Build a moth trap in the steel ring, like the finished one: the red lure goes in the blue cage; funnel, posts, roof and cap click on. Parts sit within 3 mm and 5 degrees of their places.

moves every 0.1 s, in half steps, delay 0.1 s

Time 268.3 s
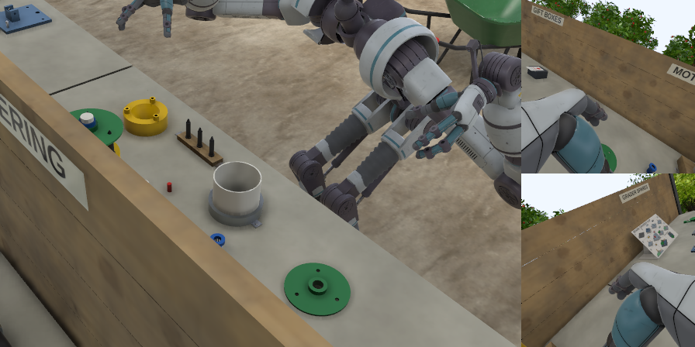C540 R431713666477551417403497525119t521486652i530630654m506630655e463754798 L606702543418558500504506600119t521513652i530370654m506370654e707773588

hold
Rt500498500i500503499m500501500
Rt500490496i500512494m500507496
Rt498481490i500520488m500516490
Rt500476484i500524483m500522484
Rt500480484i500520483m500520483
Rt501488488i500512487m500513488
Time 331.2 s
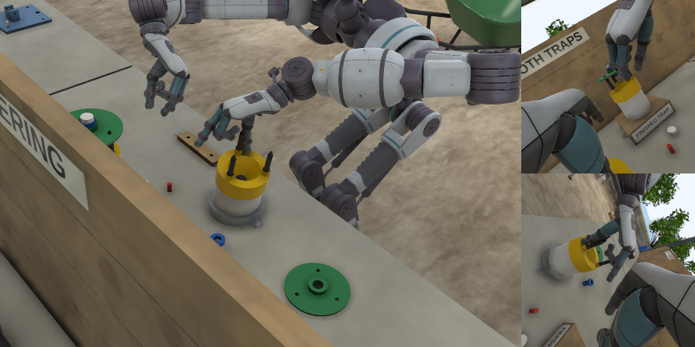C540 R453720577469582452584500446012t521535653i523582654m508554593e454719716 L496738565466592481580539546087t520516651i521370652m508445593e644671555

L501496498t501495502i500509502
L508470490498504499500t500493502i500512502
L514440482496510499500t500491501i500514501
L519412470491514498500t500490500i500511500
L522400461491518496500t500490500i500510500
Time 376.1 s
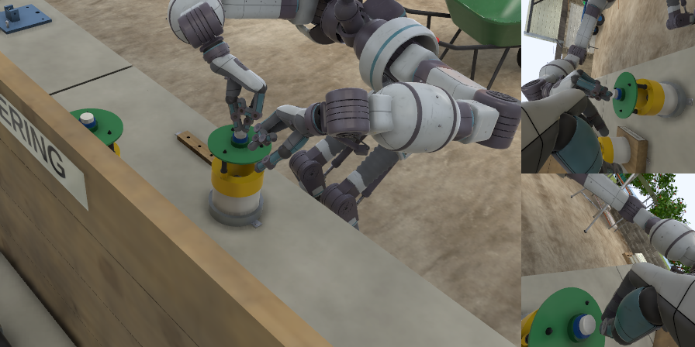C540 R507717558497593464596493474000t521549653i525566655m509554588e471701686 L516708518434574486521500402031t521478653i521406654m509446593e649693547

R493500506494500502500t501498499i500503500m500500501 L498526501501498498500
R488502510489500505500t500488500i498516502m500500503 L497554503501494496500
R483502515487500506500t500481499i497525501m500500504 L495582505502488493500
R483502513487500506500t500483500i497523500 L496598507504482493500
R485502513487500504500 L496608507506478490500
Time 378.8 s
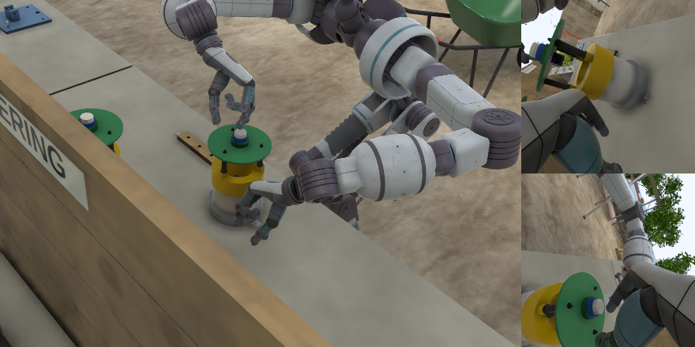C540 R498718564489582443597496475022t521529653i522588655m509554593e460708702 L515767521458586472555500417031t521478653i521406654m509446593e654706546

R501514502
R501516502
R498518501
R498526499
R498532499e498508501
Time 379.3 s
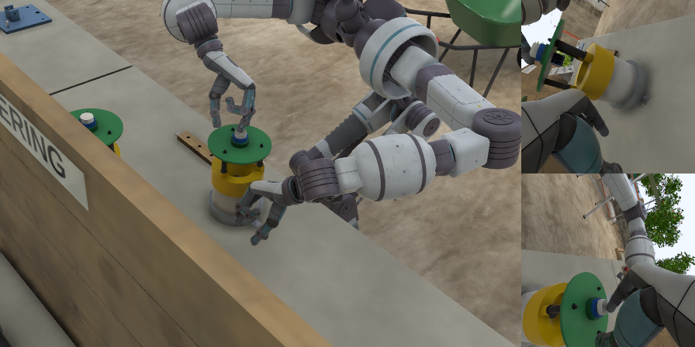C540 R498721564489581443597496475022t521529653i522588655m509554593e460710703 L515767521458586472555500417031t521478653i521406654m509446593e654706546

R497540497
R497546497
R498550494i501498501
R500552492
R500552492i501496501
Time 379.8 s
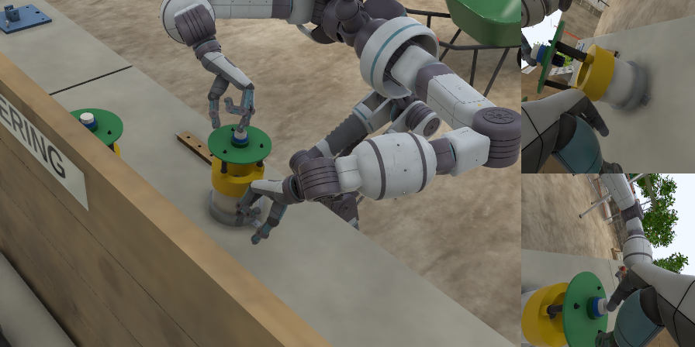C540 R498721565491580440596492474022t521529653i522590655m509554593e459712705 L515767522458586472555500417031t521478653i521406654m509446593e654706546

hold
hold
Ri501495500
R500550492
R502540491i501495500
R502526493i501494499
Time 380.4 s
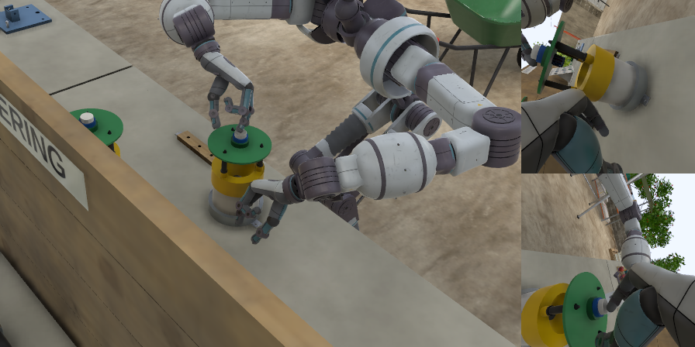C540 R498721565492579440596491474022t521529653i522589655m509554593e459713705 L515767522458586472555500417031t521478653i521406654m509446593e654706546

R502514493
R503502497t500498500i501496499e508468492
R506492507t500495500i501501500e504466501
R511484518t500494500i500503500e500472508
R516488529i499506500
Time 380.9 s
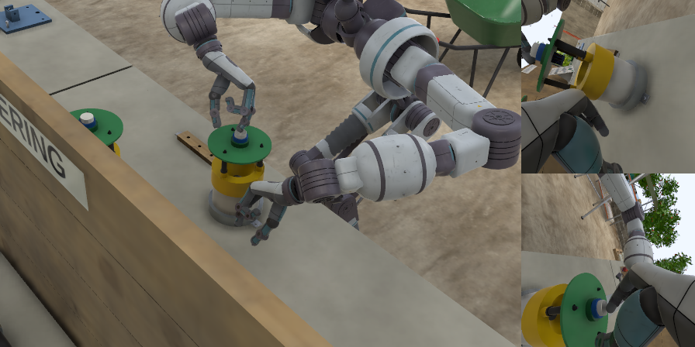C540 R499721565490581443597494475023t521527653i523586654m509554593e459709704 L515768521458586472555500417031t521478653i521406654m509446593e654706546

R520500534
R513520523i499503500
R505530509
R496524495
R493510490
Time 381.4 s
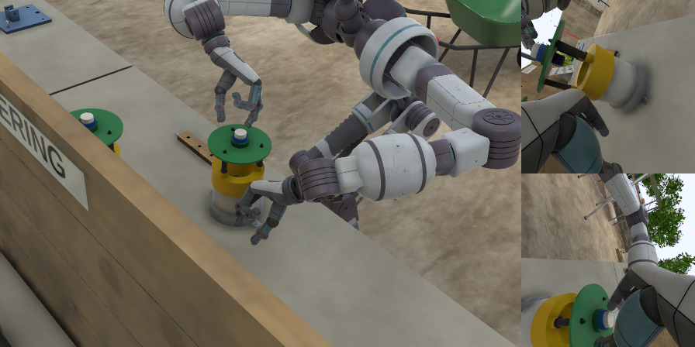C540 R502722571488581443597496475030t521523653i522593655m509554593e458709709 L515767521458586472555500417031t521478653i521406654m509446593e654706546

R493500490
R493500491
hold
hold
hold
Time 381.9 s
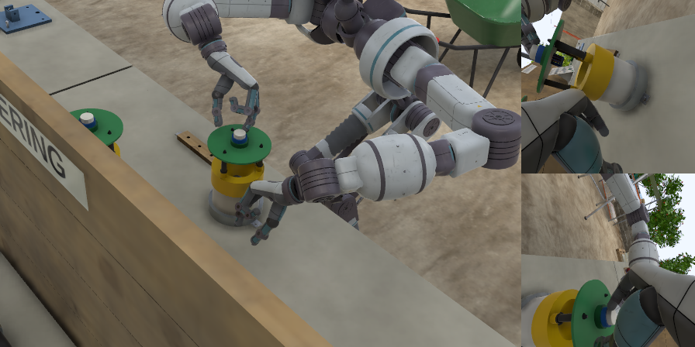C540 R501723569489582443597496475030t521523653i522593655m509554593e458711707 L515767521458586472555500417031t521478653i521406654m509446593e654706546

R501500502 L512486490500498500500t500504500i500496500
R503500503 L526470482t500507500i500493500
R505500505 L541452474499496502500t500510500i500490500
R506500507 L549442468497492505500t500511500i500489500
R506500507 L554436462497490505500t500512500i500489500
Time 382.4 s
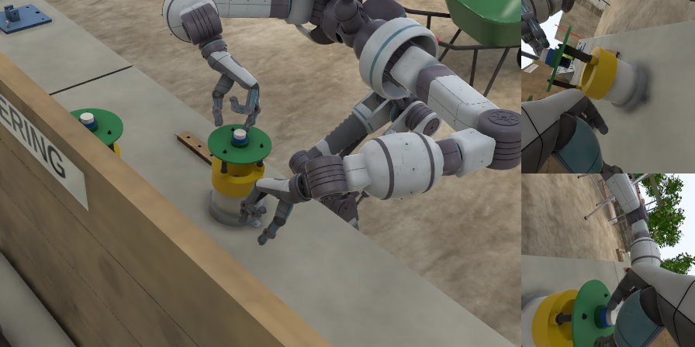C540 R501723569489582443597496475030t521523653i522593655m509554593e458711707 L519762518458586471556500417041t521484653i521400655m509446593e658707547

R504496505t500498500i500501500e500486506 L556434462497490503500t500512500i500489500
R503480503t500495500i500505500e502476501 L556434462497490503500t500511500i500489500
R499458502t500492500i500508500e504476499 L556434462497490503500t500511500i500490500
R494448510500502500500t500490500i500510500e502478501 L556436464497490503500t500511500i500490500
R483444521501502502500t500489500i500511500e500468515 L552436465497492503500t500510499i500491499
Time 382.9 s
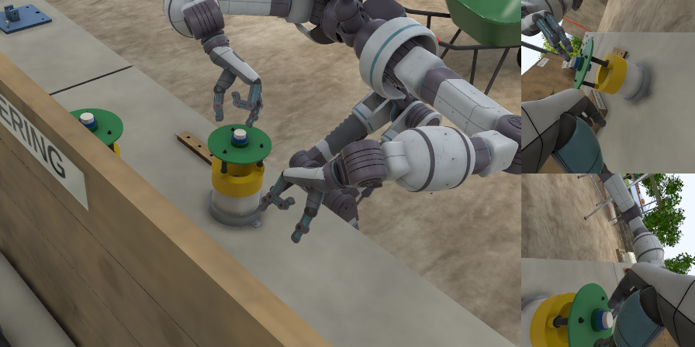C540 R502719571489581443597496475037t521518653i521598655m509554593e458707708 L533745508457583465563500423068t521502653i521381655m509446593e670713550

R468442542501504504500t500489500i500511500 L544448471499494502500t500508498i500493498
R454438558501504504500t500488500i500511500 L531460479499496502500t500504499
R446436569502506501500t500488500i500511500e489468557 L517480487
R446440567502506501500t500489500i500511500e491466557
R455448556502504501500t500489500i500510499
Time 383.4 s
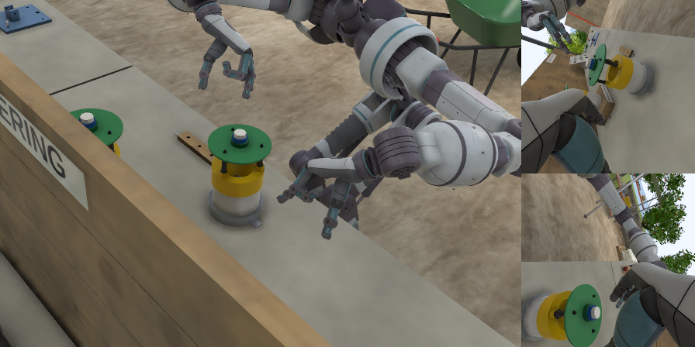C540 R492702584484582444596499471067t521498653i521618655m509554593e456698721 L544733501457582462567501426083t521514652i521376654m509446593e675716552

R468462542502502501500t500490499i500509498
R483478521
hold
hold
R500502500t500499500
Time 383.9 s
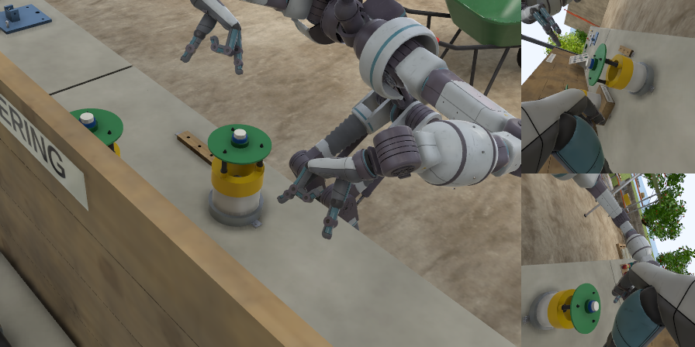C540 R486695592483582445595500470084t521487652i521629653m509554593e455696725 L544733501457582461567500426082t521514652i521376654m509446593e675716552

hold
hold
hold
L500500500
hold
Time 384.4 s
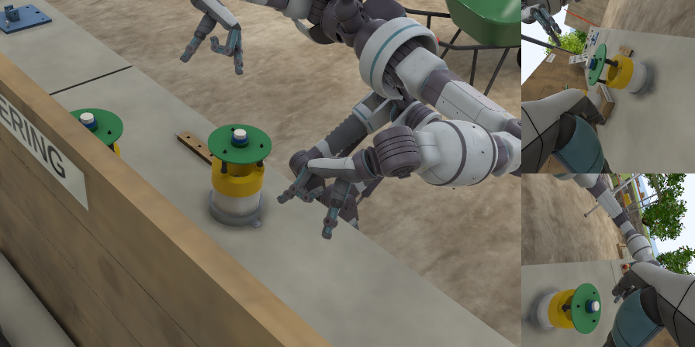C540 R486695592483582446595500470085t521486652i521629653m509554593e455696725 L544733501457582461567500426082t521514652i521376654m509446593e675716552

hold
hold
hold
hold
hold
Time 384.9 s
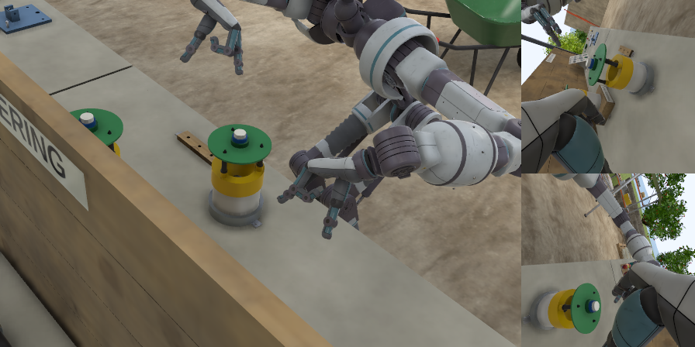C540 R486695592483582446595500470085t521486652i521629653m509554593e455696725 L544733501457582461567500426082t521514652i521376654m509446593e675716552

done
